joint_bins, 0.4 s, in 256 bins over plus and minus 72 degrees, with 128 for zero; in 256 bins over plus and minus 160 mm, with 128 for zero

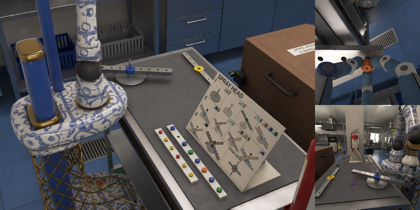R joints -59 14 14 131 -8 34 -41, 171 323 102, 2 3 -100, -50 87 1, 16, tips 0 -16 147, 13 7 147, -15 8 146. Torso joints 578. Base. Camera -296 -1446 1206, 34 72 -61, 90 -43 0

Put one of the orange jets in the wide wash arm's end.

127 131 127 129 126 125 129 3 128 128 128 128 128 128 128 128 128 128 128 128 128
